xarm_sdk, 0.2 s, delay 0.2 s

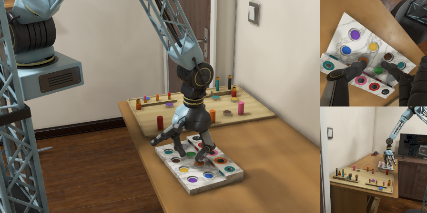R 350 -443 51, -1 6 -100, -26 96 6, 37, tips 0 -30 174, 30 125 157, 0 31 178, -30 120 161. Camera -374 -1220 690, 56 72 -41, 78 -63 -4
arm.set_servo_cartesian([349.8, -443.2, 50.5, 176.8, 0.3, -164.7])
arm.set_gripper_position(207)
arm.move_thumb(0.0, -29.7, 174.0)
arm.move_index(30.3, 124.6, 157.1)
arm.move_middle(0.0, 30.7, 178.0)
arm.move_ring(-30.3, 120.2, 161.0)

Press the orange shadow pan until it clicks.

arm.set_servo_cartesian([363.9, -433.6, 84.4, 174.7, 0.2, -163.7])
arm.set_gripper_position(275)
arm.move_thumb(0.0, -39.8, 178.5)
arm.move_index(30.3, 124.6, 157.3)
arm.move_middle(0.0, 30.8, 178.0)
arm.move_ring(-30.3, 122.6, 158.5)
